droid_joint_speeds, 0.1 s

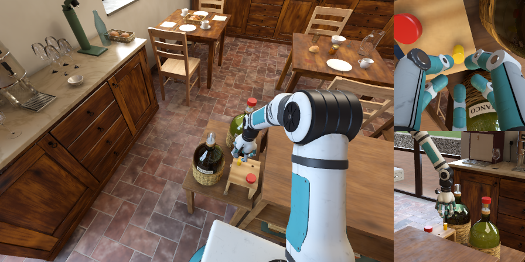R joints -19 42 102 0 36 -2, 563 178 247, -1 0 -100, 93 36 -1, 34, tips 0 -25 147, 24 -8 146, 15 20 146, -14 20 146, -24 -8 146. Torso joints 719. Camera 15 216 1041, 60 23 -77, 37 -93 0

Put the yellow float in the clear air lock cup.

[0.01, 0.18, -0.03, 0.00, -0.15, -0.01, 0.77, 0.000, 0.000, 0.000, 0.000, 0.000, 0.000, 0.000, 0.000, 0.000, 0.000, 0.000, 0.000, 0.000, 0.000, 0.000, 0.000]
